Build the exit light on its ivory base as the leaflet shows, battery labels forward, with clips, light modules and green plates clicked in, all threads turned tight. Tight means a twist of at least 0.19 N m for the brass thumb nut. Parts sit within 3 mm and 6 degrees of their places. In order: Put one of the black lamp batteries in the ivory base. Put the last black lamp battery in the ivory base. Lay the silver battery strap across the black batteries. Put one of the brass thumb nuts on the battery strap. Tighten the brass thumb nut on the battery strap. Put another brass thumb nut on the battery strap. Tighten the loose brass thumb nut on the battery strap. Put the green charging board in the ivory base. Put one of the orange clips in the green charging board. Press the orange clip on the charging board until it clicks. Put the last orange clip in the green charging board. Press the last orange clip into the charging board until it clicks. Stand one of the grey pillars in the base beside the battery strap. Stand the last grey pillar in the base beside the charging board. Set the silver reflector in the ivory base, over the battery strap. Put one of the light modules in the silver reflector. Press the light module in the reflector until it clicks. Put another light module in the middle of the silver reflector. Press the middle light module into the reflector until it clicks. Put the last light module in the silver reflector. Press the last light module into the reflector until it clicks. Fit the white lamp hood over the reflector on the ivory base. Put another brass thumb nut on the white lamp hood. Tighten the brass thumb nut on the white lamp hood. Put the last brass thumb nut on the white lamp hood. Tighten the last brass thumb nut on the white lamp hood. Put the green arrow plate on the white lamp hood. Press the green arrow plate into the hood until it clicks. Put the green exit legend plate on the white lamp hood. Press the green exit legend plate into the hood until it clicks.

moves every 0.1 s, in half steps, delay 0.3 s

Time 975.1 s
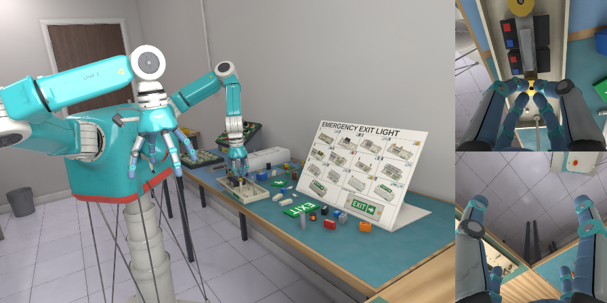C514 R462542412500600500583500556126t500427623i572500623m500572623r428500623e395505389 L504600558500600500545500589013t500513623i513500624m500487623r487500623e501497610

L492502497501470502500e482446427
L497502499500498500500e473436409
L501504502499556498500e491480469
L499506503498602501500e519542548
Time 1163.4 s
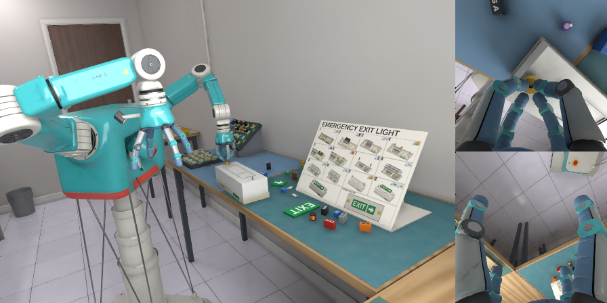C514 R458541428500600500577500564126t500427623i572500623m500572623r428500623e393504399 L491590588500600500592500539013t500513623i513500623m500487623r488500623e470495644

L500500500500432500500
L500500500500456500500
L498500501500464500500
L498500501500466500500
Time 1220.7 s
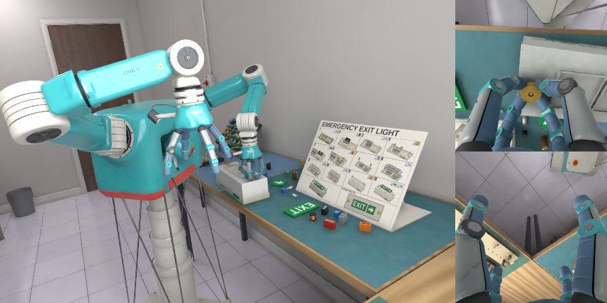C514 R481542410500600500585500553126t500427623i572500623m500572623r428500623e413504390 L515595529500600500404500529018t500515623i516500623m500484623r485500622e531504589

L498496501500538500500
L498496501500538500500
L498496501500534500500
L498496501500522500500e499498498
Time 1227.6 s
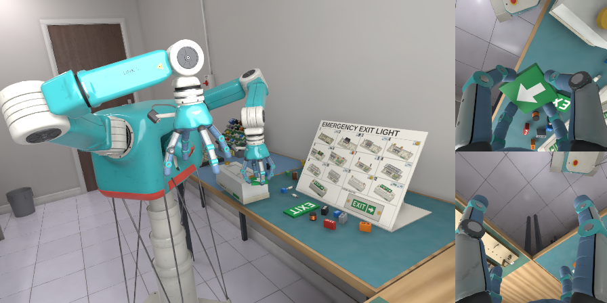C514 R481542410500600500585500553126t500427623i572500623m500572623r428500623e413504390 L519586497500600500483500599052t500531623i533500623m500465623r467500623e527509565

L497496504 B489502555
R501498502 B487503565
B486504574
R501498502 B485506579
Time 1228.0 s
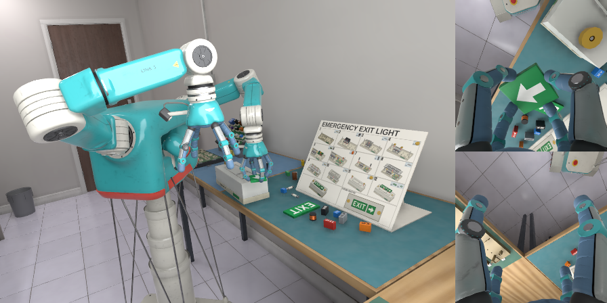C514 R489541415500600500580500560126t500427623i572500623m500572623r428500623e421504389 L518586506500600500474500597052t500531623i533500623m500465623r467500623e522509573

L501498502 B485508582
L500498500500498500500 B486510585
R501498502 B487511579
B488513568
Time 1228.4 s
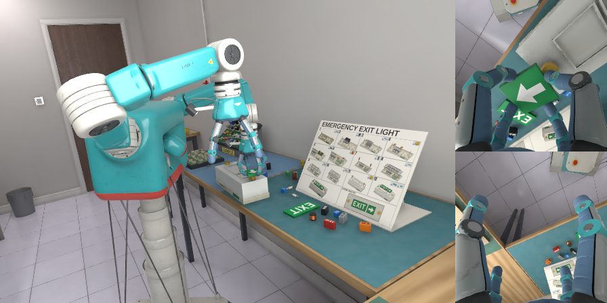C514 R502541428500600500568500573126t500427623i572500623m500572623r428500623e440504391 L515586523500600500458500591052t500531623i533500623m500465623r467500623e508508588

B490516553
R499498498 B493518536
R499498498
L502498499500502500500
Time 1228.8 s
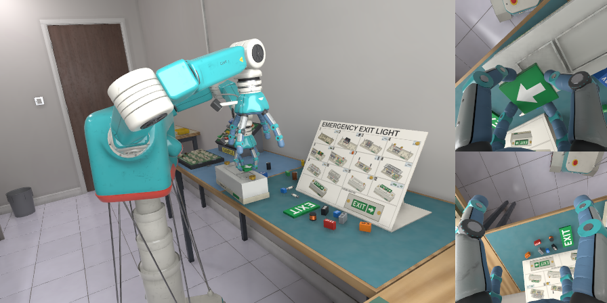C514 R515541443500600500555500584126t500427623i572500623m500572623r428500623e461504396 L512586539500600500442500582052t500531623i533500623m500465623r467500623e492508603

R496498497
R492496497 L494496496500500500500
hold
hold
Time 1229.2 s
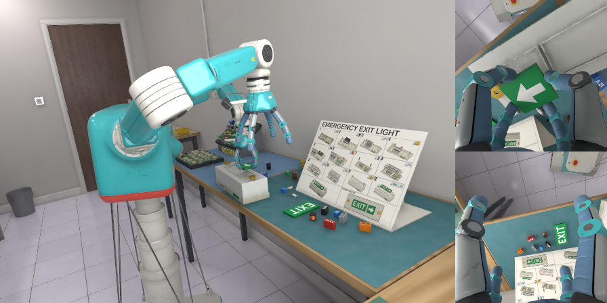C514 R519542448499600500550500586126t500427623i572500623m500572623r428500623e469504398 L511586543500600500439500579052t500531623i533500623m500465623r467500623e487509607

hold
L498496501
hold
hold
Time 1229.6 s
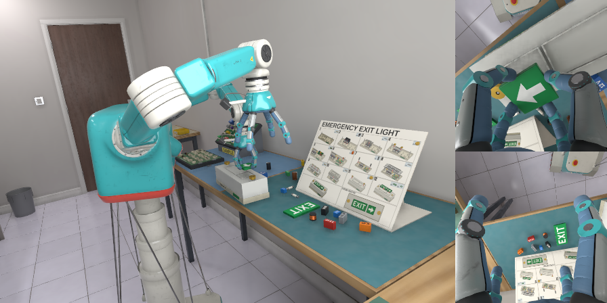C514 R519542448500600500550500586126t500427623i572500623m500572623r428500623e468504398 L511586543500600500439500579052t500531623i533500623m500465623r467500623e487509607

L495508498 B500500500
L490516498
L493522499500502500500
R496496502 L487516500
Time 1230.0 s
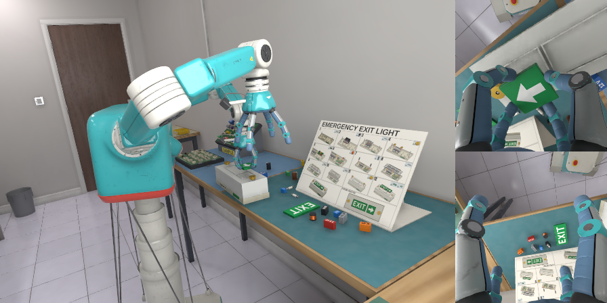C514 R519542448500600500550500586126t500427623i572500623m500572623r428500623e468504398 L511586543500600500439500579052t500531623i533500623m500465623r467500623e487509607

L490506503500500500500
R501498502
hold
L497498499
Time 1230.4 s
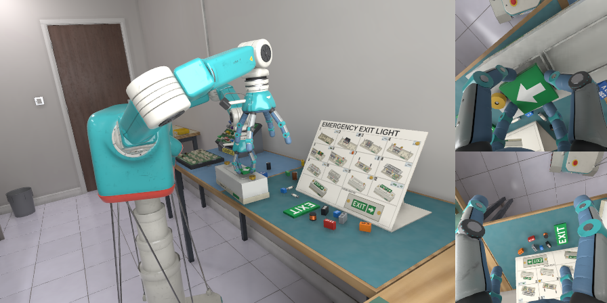C514 R519541447500600500551500586126t500427623i572500623m500572623r428500623e468504398 L510591542500600500440500580052t500531623i533500623m500465623r467500623e488511606

R495496498 L496496497
R496496497 L498498496
R498498496 L499500498500504500500
L497504499502512499500
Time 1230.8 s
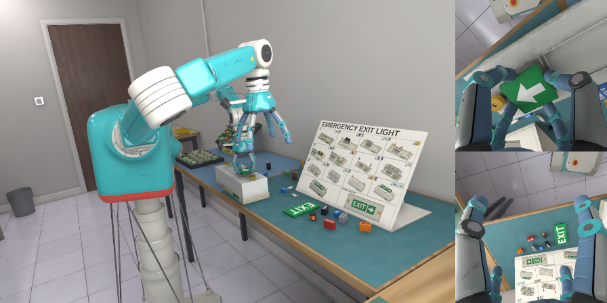C514 R519542448500600500550500586126t500427623i572500623m500572623r428500623e469504398 L509591543500600500439500579052t500531623i533500623m500465623r467500623e487511607

L496506500502514499500
L496508500
L498508501
L498508501
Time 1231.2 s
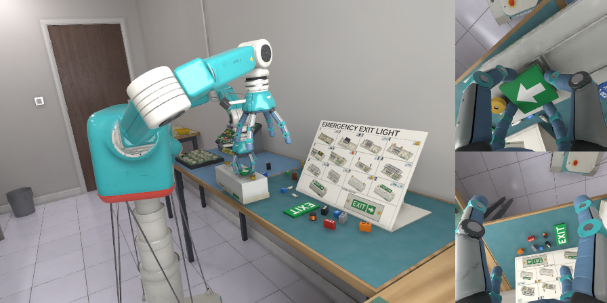C514 R519542448500600500550500586126t500427623i572500623m500572623r428500623e468504398 L509592543500600501443499582052t500531623i533500623m500465623r467500623e488512606

L498504501
L497500499
hold
hold
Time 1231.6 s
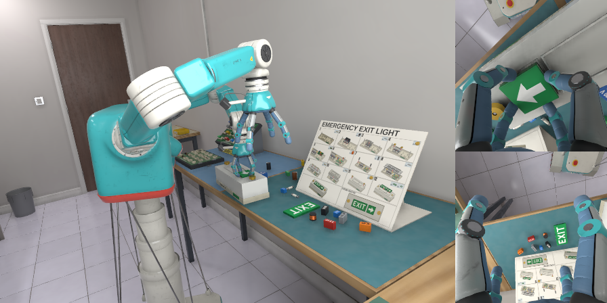C514 R519542448500600500550500586126t500427623i572500623m500572623r428500623e468504398 L509594543500600501445499583052t500531623i533500623m500465623r467500623e488513606

Lt500495499i494500499m500507499r507500499
Lt500501500i499500500m500501500r501500500
Lt500502500i501500500m500499500r499500500
Lt500503500i503500500m500497500r497500500
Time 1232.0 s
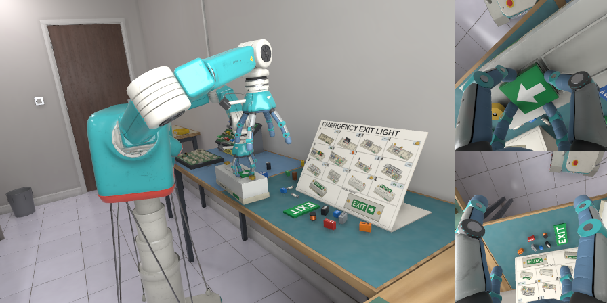C514 R519542448500600500550500586126t500427623i572500623m500572623r428500623e468504398 L509594543500600501445499583052t500531623i533500623m500465623r467500623e488513606

Lt500504500i504500500m500496500r497500500
L497498499t500509500i506500500m500494500r494500500
L499486498t500511501i503500500m500497500r496500500
L501476497497500499500t500509500i502500500m500499500
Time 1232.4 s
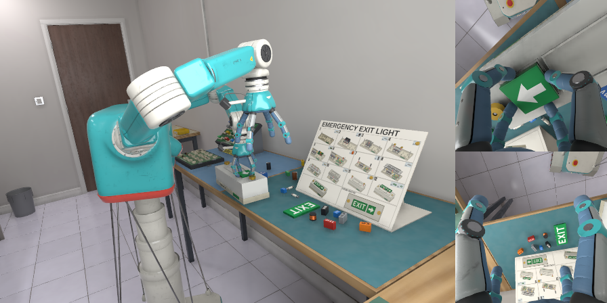C514 R519542448500600500550500586126t500427623i572500623m500572623r428500623e468504398 L509594543500600501445499583055t500532623i535500623m500463623r465500623e488513606

L501480497t500502500m500501500
Lt500499500
Lt500498500
hold
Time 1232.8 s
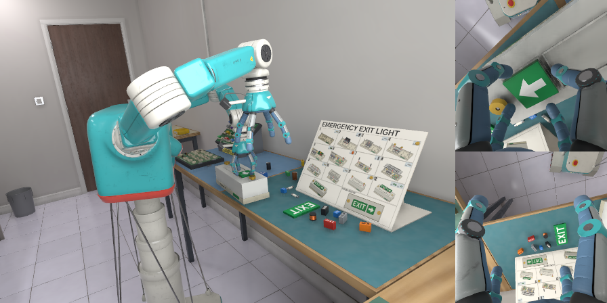C514 R519542448500600500550500586126t500427623i572500623m500572623r428500623e468504398 L509591542500600500445500583069t500542623i539500623m500459623r460500623e488512607

Lt500496500i496500500m500504500r504500500
Lt500488500i488500500m500512500r512500500
Lt500488500i488500500m500512500r512500500
Lt500491500
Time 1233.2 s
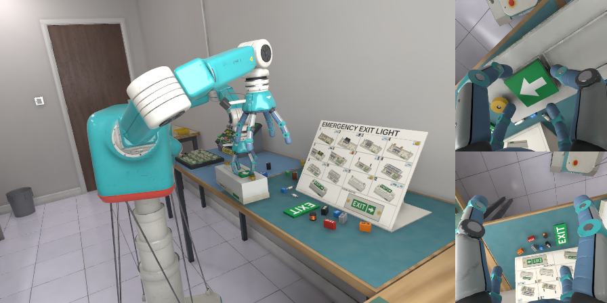C514 R519542448500600500550500586126t500427623i572500623m500572623r428500623e468504398 L509591542500600500445500583067t500540623i539500623m500460623r461500623e488512607

Lt500491497i487500496m500513496r514500496
Lt500497500i497500500m500503500r504500500
Lt500492497i489500496m500511496r511500496
L497502499t500483493i478500489m500523489r523500488
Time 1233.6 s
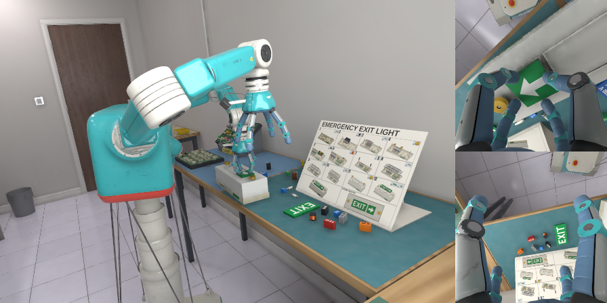C514 R519542448500600500550500586126t500427623i572500623m500572623r428500623e468504398 L509591542500600500445500583042t500528623i528500623m500472623r472500623e488512607

L497508499t500498500i497500499m500504499r504500499
L498512501t500507504i510500505m500490505r489500505
L500512500t500511505m500485507r484500507
L498514501t500508503
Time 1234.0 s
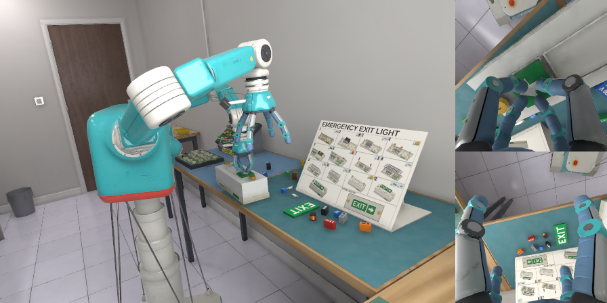C514 R519542448500600500550500586126t500427623i572500623m500572623r428500623e468504398 L509592542500600500445500583011t500514618i511500616m500489617r490500616e488512607

L499520503t500509503i508500503m500492503r492500503
L499524503t500510504i509500503m500491503r491500503
L499526503t500511504i510500503m500490503r489500503
L497528504t500513505i511500504m500488504r488500504
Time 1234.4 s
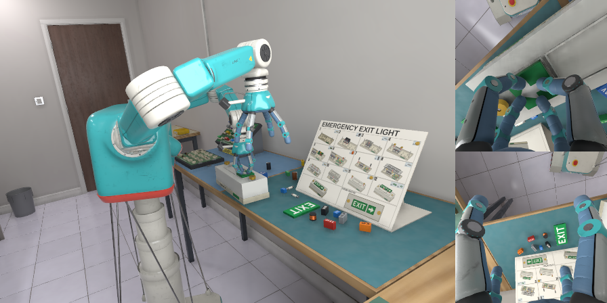C514 R519541448500600500550500586126t500427623i572500623m500572623r428500623e468504398 L509593542501600499445501583023t500518620i518500621m500482621r482500621e488513606

Lt500514505i513500504m500487504r487500504
Lt500515505i514500504m500486504r487500504
R503498501 Lt500516505i515500505m500485505r486500505
Lt500517505i515500505m500485505r486500505
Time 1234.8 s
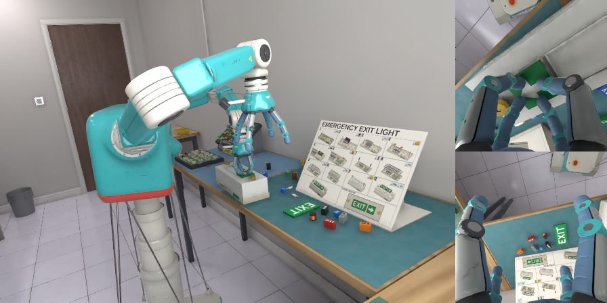C514 R519541448500600500550500586126t500427623i572500623m500572623r428500623e468504398 L509593542501600499445501583024t500519620i519500621m500481621r480500621e488513606

Lt500518505i516500505m500484505r485500505
R504500503t500504500i496500500m500496500r504500500 L497524504t500522504i521500504m500479504r480500504
R510512511t500512500i488500500m500488500r512500500 L499506503t500529503i528500503m500472503r472500503
R520526522500498500500t500512503i484500504m500484504r516500504 L498486505500500500500t500528502i528500502m500472502r472500502
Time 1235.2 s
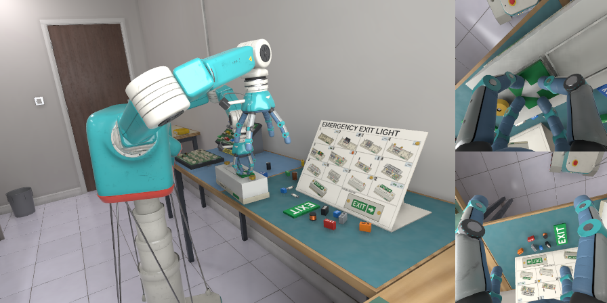C514 R519541448500600500550500586126t500427623i572500623m500572623r428500623e469504398 L509593542501600499445501583030t500522621i521500621m500479622r479500622e488513606

R533546540500496500500t500500499i500500499m500500499r500500499 L498474514499496498500t500512500i515500500m500493499r476500500
R543562555500494500500t500499499i499500499m500499499r501500499 L494462529499490498500t500491499i495500499m500506498r498500499
R548574561500490500500i502500498m500502498r498500498 L485456556500480500500t500485499i488500499m500511499r511500499
R552580566499488498500t500503500i498500499m500498499r502500499 L480450581501472502500t500488499i489500499m500508499r514500499
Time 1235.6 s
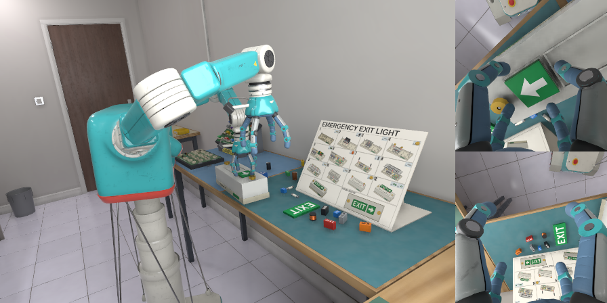C514 R522546451500600500549500587109t500438625i560500625m500560625r440500625e471505399 L509591542501600499445501583082t500549624i546500625m500454625r455500625e488512607

R551582568499488498500t500513501i483500501m500483501r517500501 L477446598501464502500e461454588
R551582567499488498500t500529500i459500497m500459497r541500497 L476444605500456500500m500503500e448450594
R551580564499488498500t500505500i493500500m500493500r507500500 L475444608500450500500i498500500e439456594
R552580566500488500500t500489499i516500499m500516499r484500499 L473446609501446502500i499500500m500501500e431464592
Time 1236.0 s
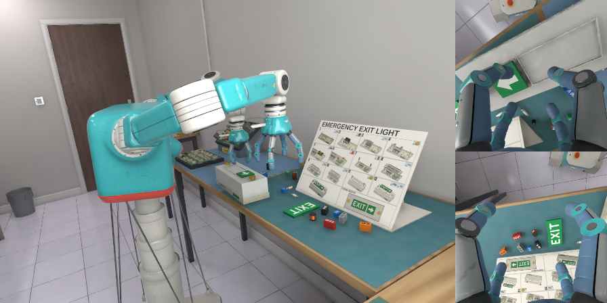C514 R533563465499600500543500590109t500438624i561500624m500561624r439500624e485511407 L506581556501600500431501573058t500536623i537500623m500464623r462500623e484505618

R553582567502488499500 L473448609501444502500r501500500e424470586
R551580564501490497500 L475448608501444502500
R547574559499492498500t500497499e538538573 L473446609501442502500
R543566557499492498500i502500499m500502499r498500499e531536572 L473446609501442502500
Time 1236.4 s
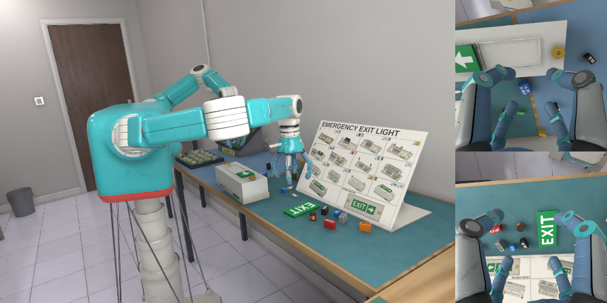C514 R544581480499600500534501594094t500444624i551500625m500551625r449500625e499521421 L501570580501600500409501541055t500535623i535500623m500466623r465500623e470495639

R533548544 L473448609502444499500
R520532526 L475446608502446499500
R510514511501498497500 L475446608501450502500
L475448608501452502500
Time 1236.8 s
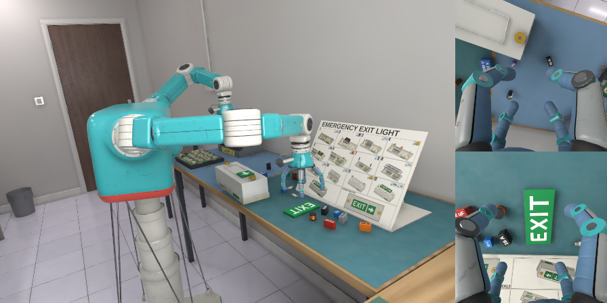C514 R554597493499600500528500596108t500440623i560500623m500560623r440500623e507530437 L495559604500600500400500499055t500535623i535500623m500466623r465500623e451492656

L475452599500460500500
L477456589500470500500e438510519
L484466568501480502500
L490476543503488501500
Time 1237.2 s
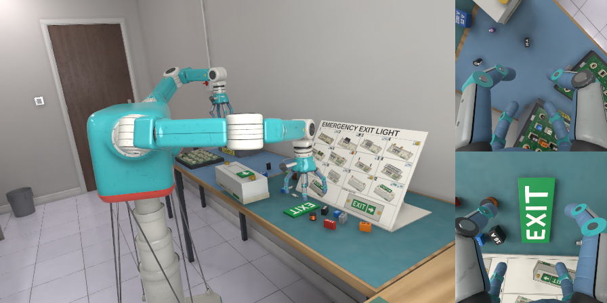C514 R557601495500600500527500596108t500439623i561500623m500561623r439500623e509533442 L490548628500600500407500462055t500535623i535500623m500466623r465500623e431494667

L494488521
L496494506
L498498501500500500500
hold
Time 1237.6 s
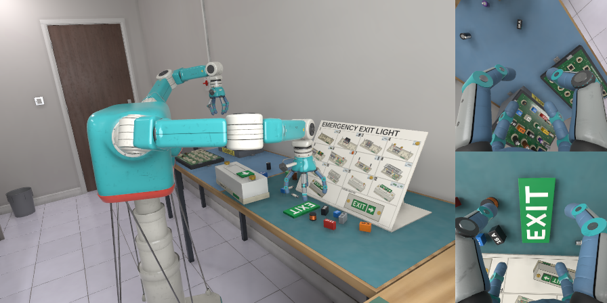C514 R557601495500600500527500596108t500439623i561500623m500561623r439500623e509533442 L487542641500600500414500450055t500535623i535500623m500466623r465500623e421496670

L499498498
hold
hold
hold
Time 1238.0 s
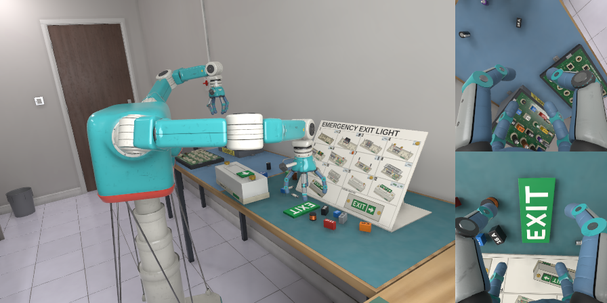C514 R556601495500600500527500596108t500439623i561500623m500561623r439500623e509533442 L486542641500600500414500450055t500535623i535500623m500466623r465500623e420496670

hold
R491514500t500506500i495500500m500495500r505500500
R485534501
R480554501t500505500i495500500m500495500r505500500
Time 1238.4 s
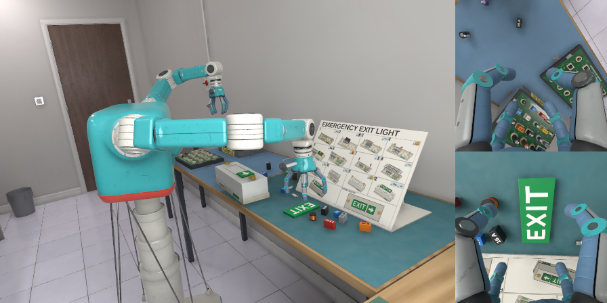C514 R556601495500600500527500596108t500439623i561500623m500561623r439500623e509533442 L487542641500600500414500450055t500535623i535500623m500466623r465500623e421496670

R480564501500498500500i495500500m500495500r505500500
R485552501i495500500m500495500r505500500
R491532500t500501500i495500500m500495500r505500500
R496514500t500503500i495500500m500495500r505500500 L497496499
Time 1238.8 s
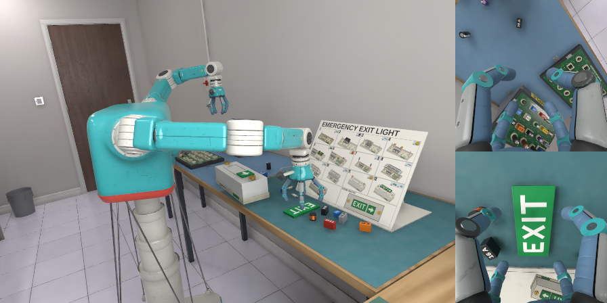C514 R553610496500600500527500596097t500445623i556500623m500556623r444500623e508537441 L487542641500600500414500450055t500535623i535500623m500466623r465500623e421496670

Rt500504500i495500500m500495500r505500500
Rt500504500i494500500m500495500r505500500
Rt500504500m500495500r505500500
Rt500503500i494500500m500499500r501500500
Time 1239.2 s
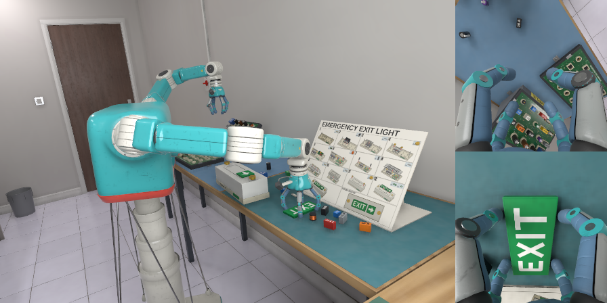C514 R552616496500600500527500596089t500447623i551500623m500550623r450500623e508542441 L486541641500600500414500450055t500535623i535500623m500466623r465500623e421496670

Rt500503500i494500500r499500500
Rt500504500
Rt500501500i496500500m500496500r504500500
Rt500504500i491500500m500490500r511500500
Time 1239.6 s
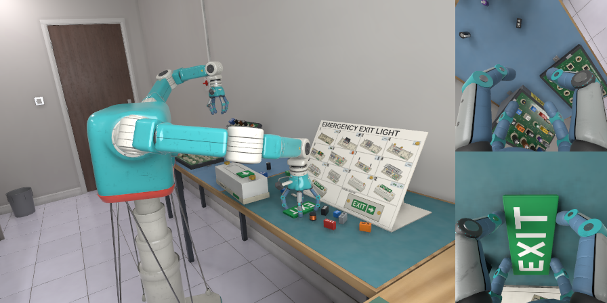C514 R552616496500600500527500596083t500451623i548500623m500547623r452500623e508542441 L486541641500600500414500450055t500535623i535500623m500466623r465500623e421496670

Rt500508499i485500499m500484498r516500498
R500496500t500509499r515500498
R498480501
R495458507
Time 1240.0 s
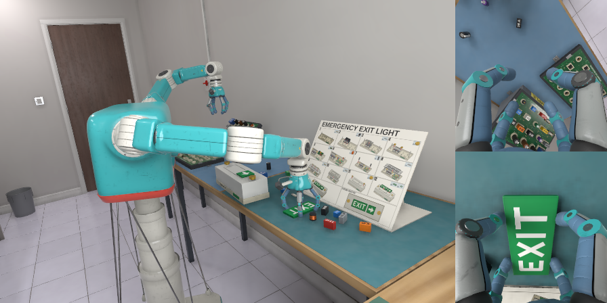C514 R552616496500600500527500596080t500453623i546500623m500546623r454500623e508542441 L486541641500600500414500450055t500535623i535500623m500466623r465500623e421496670

R483430524500494500500e505458502
R466414544500488500500
R452414566500472500500
R440428583500454500500
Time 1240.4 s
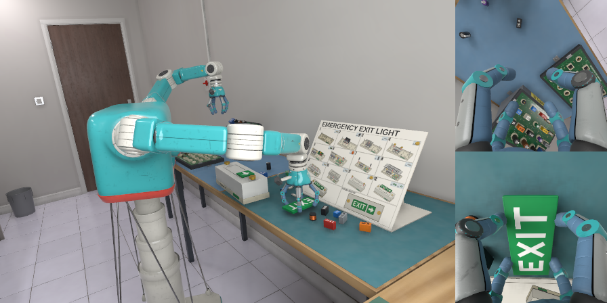C514 R551610497500600500526500597079t500453623i545500623m500545623r454500623e508540441 L487541641500600500414500450055t500535623i535500623m500466623r465500623e421496670

R432444593498440501500
R428456598498432501500
R426464599500426500500e509484564
R428470598501424502500e507484572
